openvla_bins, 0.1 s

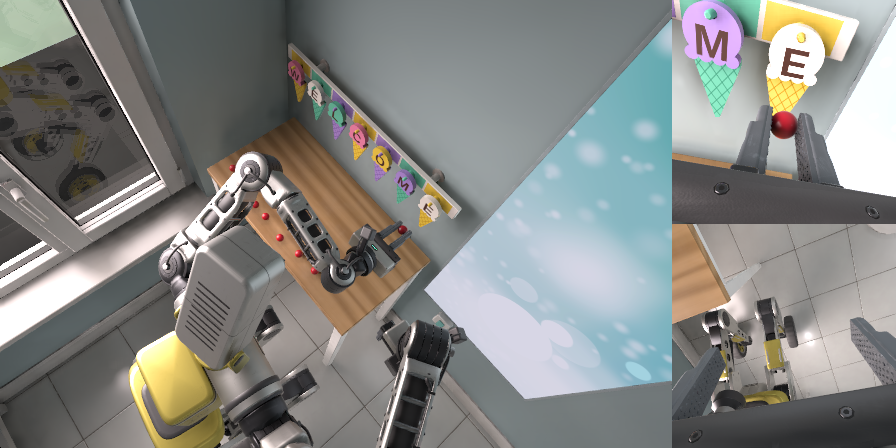R 127 276 869, -8 42 90, 54 78 -32, 110. L 155 16 1021, 72 -46 52, 65 71 -28, 21. Base. Camera 1178, 8 -42 -90

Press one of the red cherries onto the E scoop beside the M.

128 128 128 128 128 128 255 138 118 121 136 137 124 0 128 128 128
